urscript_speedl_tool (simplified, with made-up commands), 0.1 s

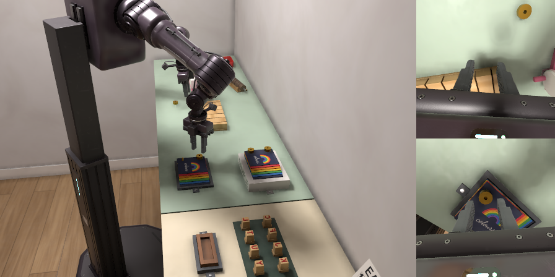R -48 835 1342, 0 100 0, 81 0 -58, 36. L -114 810 1812, 8 99 6, 12 -7 99, 36. Base. Camera 913, -1 51 86, 100 2 0

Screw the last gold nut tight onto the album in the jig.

right: speedl(in_tool([0.000, -0.003, -0.001, 0.00, 0.00, 0.00]), a=5)
right: rq_move(171)
left: speedl(in_tool([0.130, 0.209, 0.043, 0.11, 0.20, -1.71]), a=5)
left: rq_move(172)
set_base([0.000, 0.000, 0.00])
